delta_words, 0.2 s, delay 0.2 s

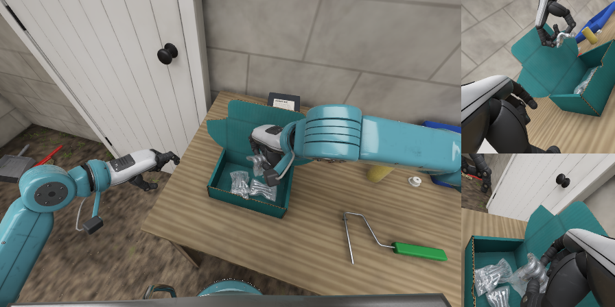R 74 391 270, -1 100 1, -43 -1 90, 10, tips 18 29 106, 17 65 108, 6 43 72. L -166 436 263, 32 90 28, -68 43 -59, 44, tips 15 -7 120, 14 -88 120, 6 -43 75. Base. Head -1 53. Camera 558, 0 80 60, 100 0 0

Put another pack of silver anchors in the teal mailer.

R right 10 down 44 away 9 tipnear 1 cw 32 tipright 1 close 2t500502499i501497499m500500500 L right 0 tipaway 0 open 1t500500499m500500500 B500500500 E501500
